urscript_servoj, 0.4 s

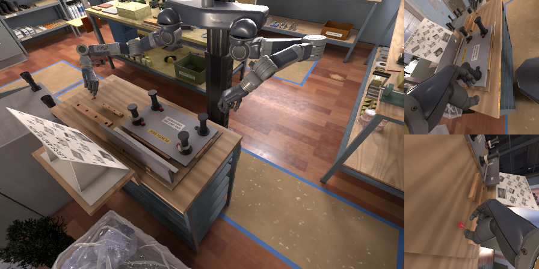R joints 81 68 -60 49 100 -88 -122, 460 -576 915, 47 -12 -88, 28 96 2, 15, tips 15 26 124, 15 68 125, 6 44 75, -10 40 66, -21 39 59. L joints 95 97 -83 115 125 -67 -47, 347 272 1021, 0 0 -100, -45 89 0, 30, tips 15 -24 124, 24 -69 126, 6 -69 125, -10 -40 66, -21 -39 59. Torso joints 559. Base. Camera 985 506 1605, -57 -35 -75, -48 88 -4
servoj([1.4153, 1.1922, -1.0465, 0.8522, 1.7425, -1.5402, -2.1254]) # right
rq_move(215) # right
set_thumb([0.015, 0.026, 0.124]) # right
set_index([0.015, 0.068, 0.125]) # right
set_middle([0.006, 0.044, 0.075]) # right
set_ring([-0.010, 0.040, 0.066]) # right
set_little([-0.021, 0.039, 0.059]) # right
servoj([1.6563, 1.6889, -1.4428, 2.0067, 2.1887, -1.1669, -0.8171]) # left
rq_move(176) # left
set_thumb([0.015, -0.024, 0.124]) # left
set_index([0.024, -0.069, 0.126]) # left
set_middle([0.006, -0.069, 0.125]) # left
set_ring([-0.010, -0.040, 0.066]) # left
set_little([-0.021, -0.039, 0.059]) # left
set_torso([0.559])
set_base([0.000, 0.000, 0.0000])

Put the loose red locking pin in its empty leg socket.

servoj([1.3346, 1.2431, -1.0337, 0.6811, 1.7640, -1.6709, -2.3501]) # right
rq_move(216) # right
set_little([-0.020, 0.038, 0.059]) # right
set_index([0.024, -0.070, 0.126]) # left
